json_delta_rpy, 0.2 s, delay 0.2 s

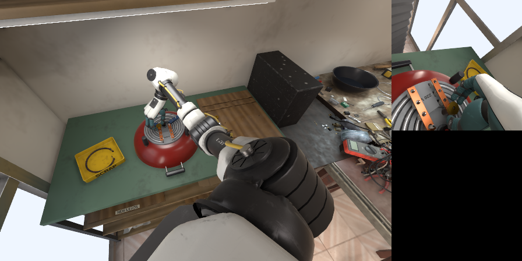R 500 -347 143, -1 0 -100, 9 100 0, 28, tips 15 25 124, 24 68 125, 6 68 125, -10 40 66, -21 39 60. Base. Head -51 51. Camera 41 -64 732, 40 -49 -78, -78 -63 0

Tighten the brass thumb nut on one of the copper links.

{"arm": {"position": {"x": -0.8, "y": -0.3, "z": 0.3}}}
